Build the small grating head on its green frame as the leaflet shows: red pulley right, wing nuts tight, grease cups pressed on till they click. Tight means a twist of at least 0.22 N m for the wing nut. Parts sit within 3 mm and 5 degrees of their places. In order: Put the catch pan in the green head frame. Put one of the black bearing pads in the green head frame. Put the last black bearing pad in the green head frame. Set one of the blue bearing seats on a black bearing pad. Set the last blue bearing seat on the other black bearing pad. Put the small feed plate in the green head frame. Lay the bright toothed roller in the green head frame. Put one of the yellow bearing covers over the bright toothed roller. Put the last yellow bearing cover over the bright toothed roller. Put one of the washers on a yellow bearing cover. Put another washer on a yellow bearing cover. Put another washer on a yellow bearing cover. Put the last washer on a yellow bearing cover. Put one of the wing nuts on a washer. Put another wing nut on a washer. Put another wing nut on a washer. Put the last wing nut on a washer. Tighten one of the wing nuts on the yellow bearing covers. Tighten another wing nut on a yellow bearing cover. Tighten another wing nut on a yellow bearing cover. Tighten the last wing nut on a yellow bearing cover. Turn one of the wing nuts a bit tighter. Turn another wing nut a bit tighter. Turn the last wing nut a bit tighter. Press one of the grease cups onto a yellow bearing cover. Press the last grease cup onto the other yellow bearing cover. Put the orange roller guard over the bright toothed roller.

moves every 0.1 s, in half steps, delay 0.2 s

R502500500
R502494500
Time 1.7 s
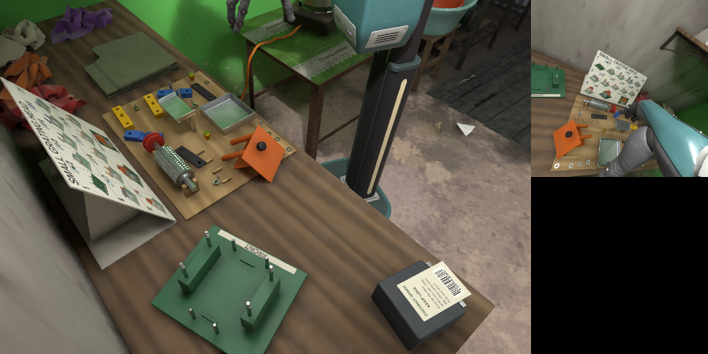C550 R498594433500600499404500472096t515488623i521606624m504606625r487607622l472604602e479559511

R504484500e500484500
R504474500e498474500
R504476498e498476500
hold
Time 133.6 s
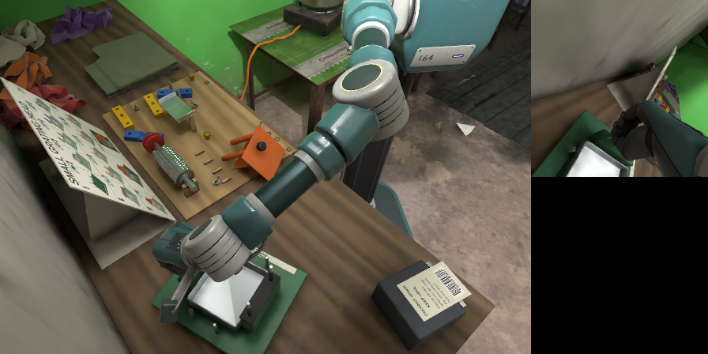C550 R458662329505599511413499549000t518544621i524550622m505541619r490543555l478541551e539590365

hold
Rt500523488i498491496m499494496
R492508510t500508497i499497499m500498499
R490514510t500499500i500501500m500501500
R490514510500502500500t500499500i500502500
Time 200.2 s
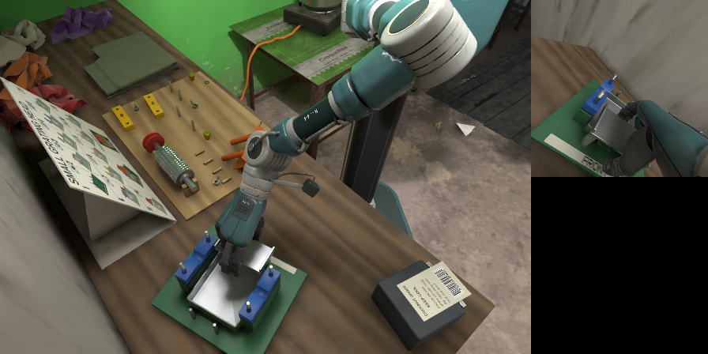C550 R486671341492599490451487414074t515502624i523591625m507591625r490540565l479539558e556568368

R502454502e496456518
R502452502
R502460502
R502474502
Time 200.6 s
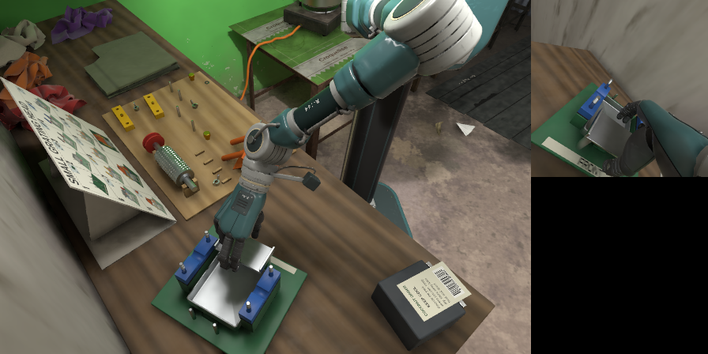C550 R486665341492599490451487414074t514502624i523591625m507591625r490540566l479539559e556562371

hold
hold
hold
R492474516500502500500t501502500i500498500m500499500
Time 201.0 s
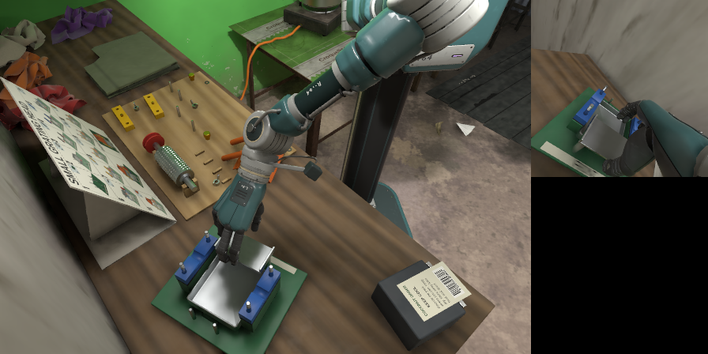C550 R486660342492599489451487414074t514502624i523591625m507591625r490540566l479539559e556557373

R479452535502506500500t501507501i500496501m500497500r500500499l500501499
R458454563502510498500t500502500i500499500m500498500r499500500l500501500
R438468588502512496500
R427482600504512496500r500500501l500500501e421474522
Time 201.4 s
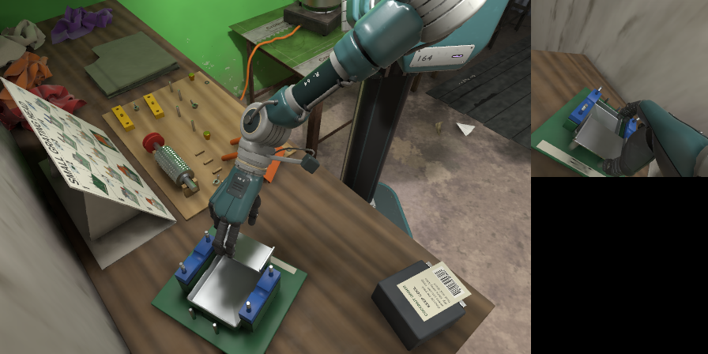C550 R484655345492599490449488415071t515504624i523589625m507591625r490540566l479539559e555553376

R427490602504514496500t500499500e417482524
R429494602504516496500e419490524
R429496602504516496500e419498524
R429500602504516496500e415504526
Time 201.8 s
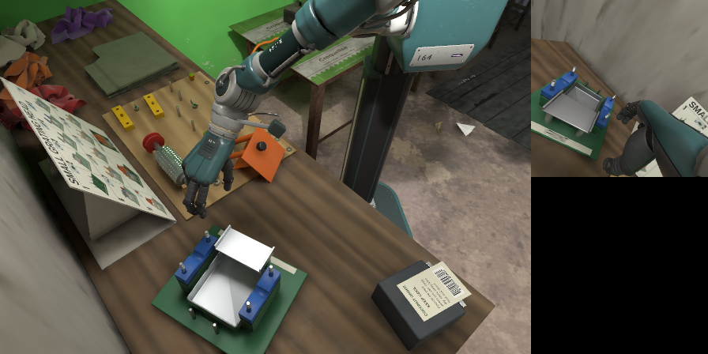C550 R469650365494600493441491420070t515504624i523589625m507589625r490540566l479539560e540547381

R427506602506516496500e415510528
R427510602504516496500e413516532
R429516600504514496500e413524534
R434534594504514498500
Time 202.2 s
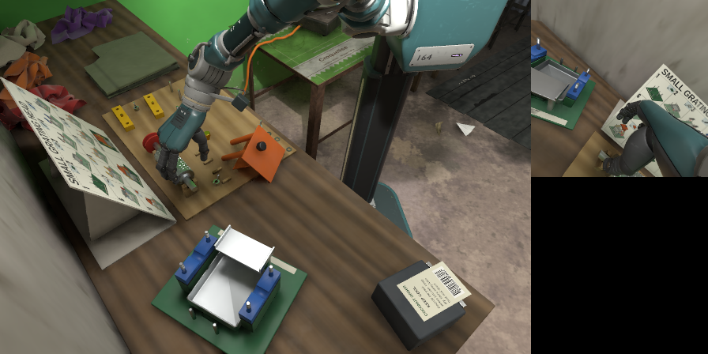C550 R453651386497600497432496427071t515504625i523589625m507589625r490540566l479539560e523547387

R442550581502512498500
R463560555502508498500
R485558526502506500500
R498534506
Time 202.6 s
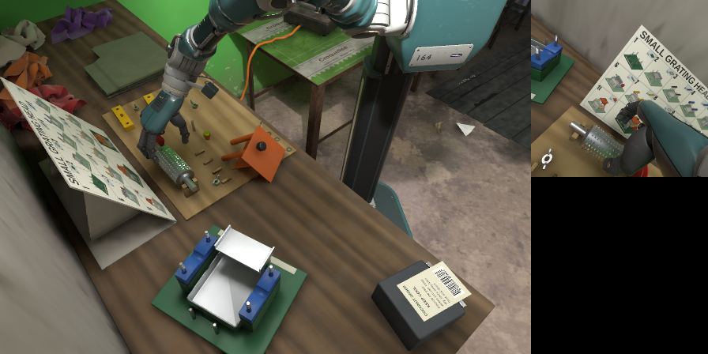C550 R438658406500600499425500434071t515504625i523589625m507589625r490540566l479539560e504554394

hold
hold
hold
R502514504
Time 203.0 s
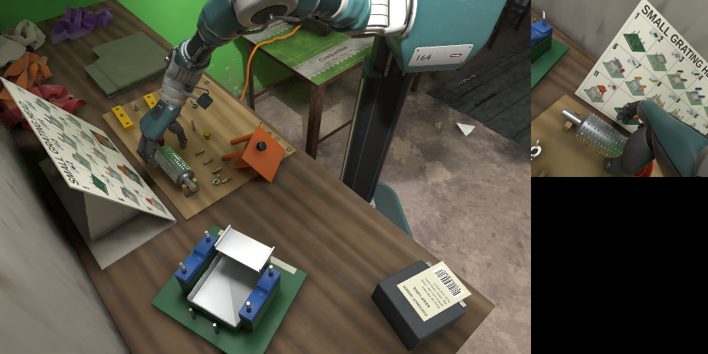C550 R436666409500600500423500436071t515504625i523589625m507589625r490540566l479539560e499559395

R504528504
R504530502
R502524500
R504520502
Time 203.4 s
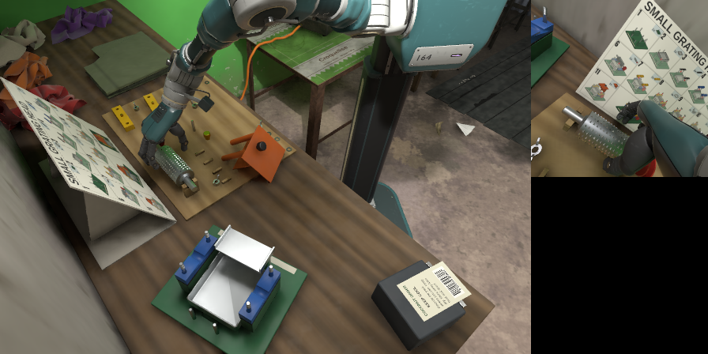C550 R436669409500600500423500436071t515504625i523589625m507589625r490540566l479539560e497561395

R502516504
R502508502498500500500
hold
hold
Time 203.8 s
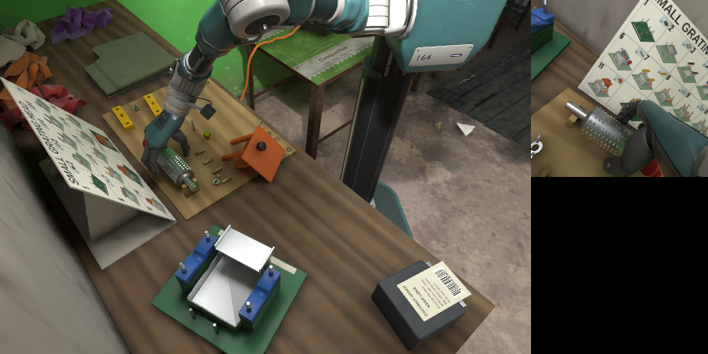C550 R436674409500600500423500436071t515504625i523589625m507589625r490540566l479539560e495564395

Rt500502500i500496500m500497500
Rt500504500i500494500m500495500
Rt500504500i500494500
Rt500504500i500494500m500495500
Rt500504500i500495500m500495500
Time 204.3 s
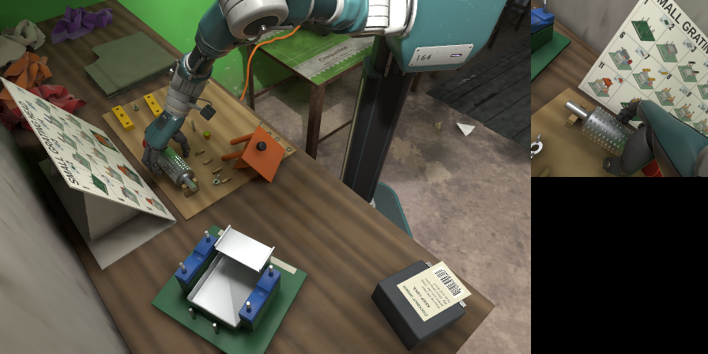C550 R436674409501600499423500436066t515506625i523586625m507587625r490540566l479539560e495565396

Rt500504500i500495500m500495500
Rt500504500i500495500m500495500
Rt500504500i500501500m500495500
Rt500504500i500501500m499500500
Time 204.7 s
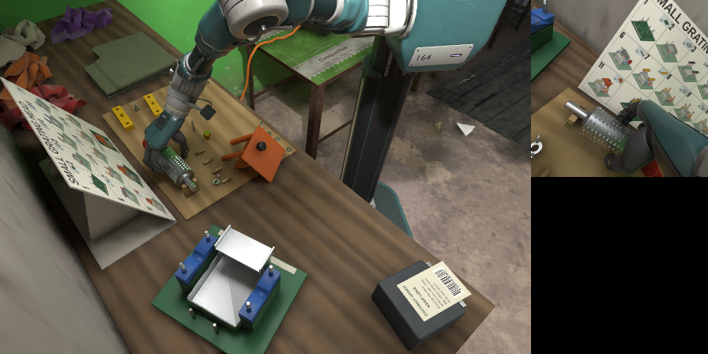C550 R436674409500600499423500436056t515510625i523581625m507581625r490540566l479539560e495565396

Rt500501500i500499500m500499500
Rt501513498i500492499m500492498r500500498l500500499
Rt502526495i499485498m500485496r500500497l500500497
Rt503535491i499481497m499480494l501500497
Rr500500497
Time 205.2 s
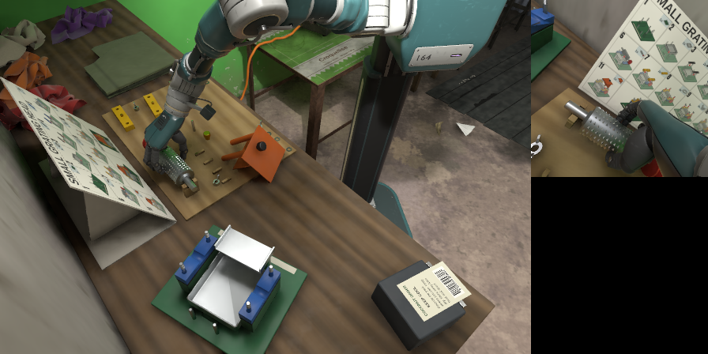C550 R436674409500600499423500436051t515514624i524580625m507580626r490540566l479539559e495565396

Rt503535490i498480496m499480494r500500497l501501498
Rl501500498
Rr500500497l500500498
R502494502r500500497l500500498
R502478502
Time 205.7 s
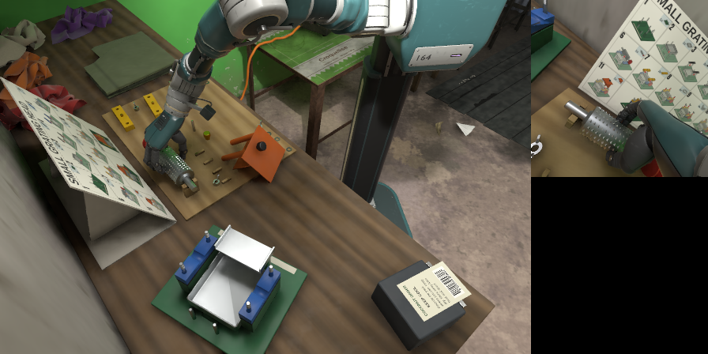C550 R436674409501600499423500436049t515515624i523579625m506579625r490540561l479540555e495565396

R504456502r500501497l500501498
R504434498500498500500
R508418492502498498500
R515414472506496494500t502536490r499501499l500501498
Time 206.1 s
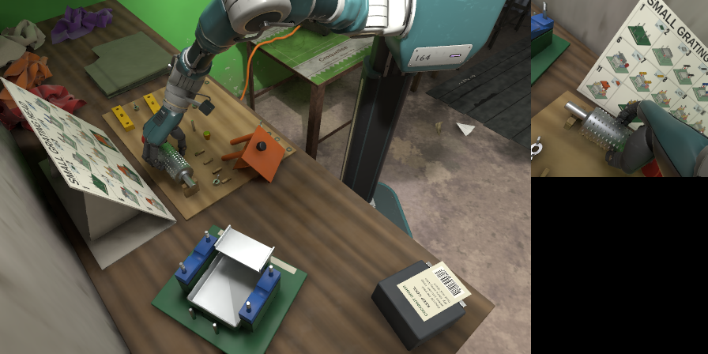C550 R436670409501600499423500436049t516515624i523578625m506578625r490541558l479540553e497562395

R525420451508492492500
R532436433508490490500
R536452423510490490500r500501499
R540462417512490488500
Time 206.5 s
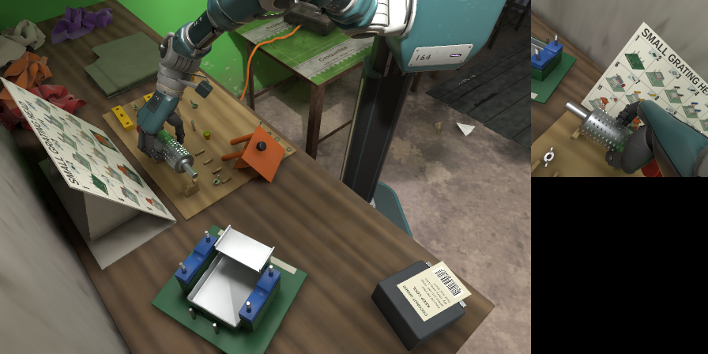C550 R440654402505600504426507433049t515515624i523578625m506578625r490542557l478541551e508552392

R542468415512490488500
R542472413512488488500
R542476413512488488500
R542478413512488488500
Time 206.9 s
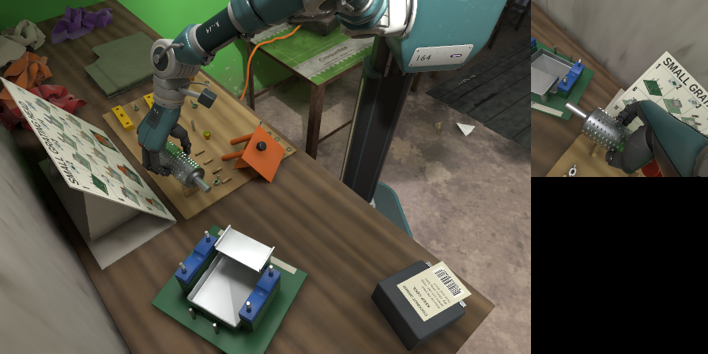C550 R449647384513598513433519429049t515515624i523578625m506578625r490542556l478541551e522549385

R544480413512488490500e537526471
R544482413512488490500e531530473
R544482413512490490500e527534473
R542486413512490490500e519538476
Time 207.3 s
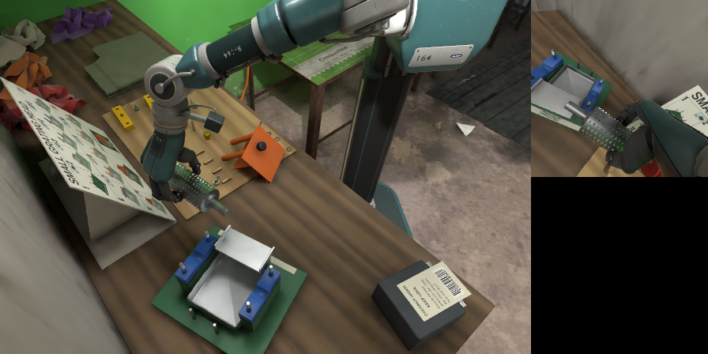C550 R458644365520595524442531425049t515515624i523578625m506578625r490542556l478541551e534554378

R544488413512490490500e513540478
R544492413512490492500e507542480
R544498415510490492500e501546480
R540514423508492494500e491550480
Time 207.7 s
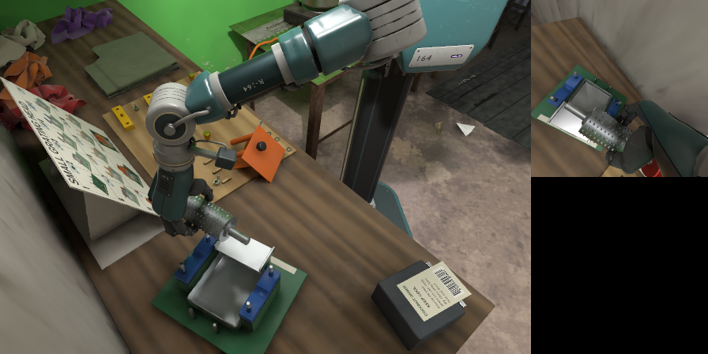C550 R467642346524590535450543425049t515515624i523578625m506578625r490542556l478541551e540561372

R534530435508494494500e486552484
R521540463e482544488
R508540490e486534492
R500522504498500500500e488520496
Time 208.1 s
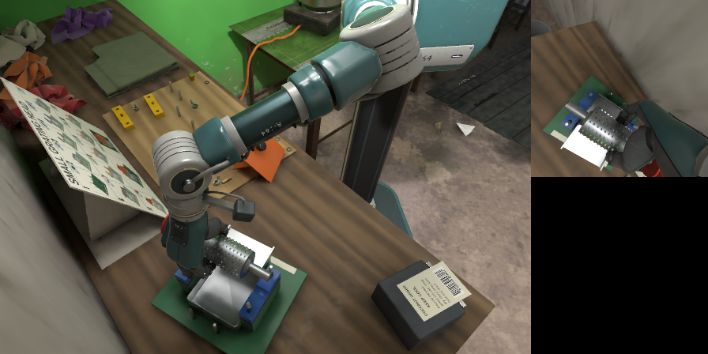C550 R476648330526586543457550425049t515515624i523578625m506578625r490542556l478541551e541571368

Re490512498
R500492502
hold
R502494502
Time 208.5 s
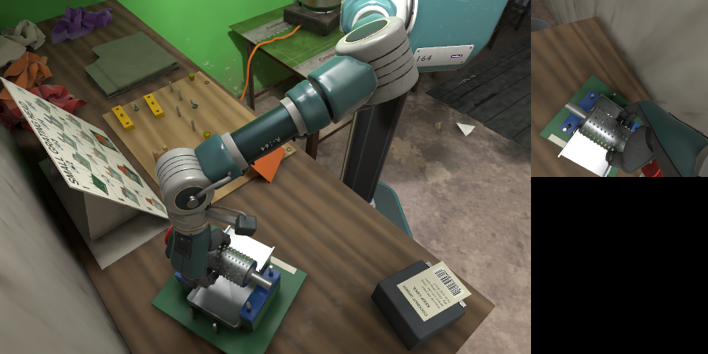C550 R475653330527586543457550425049t515515624i523578625m506578625r490542556l478541551e540575367

R502498502
R502502502
R502504500
R504504500t501535490r500501500
R504504502
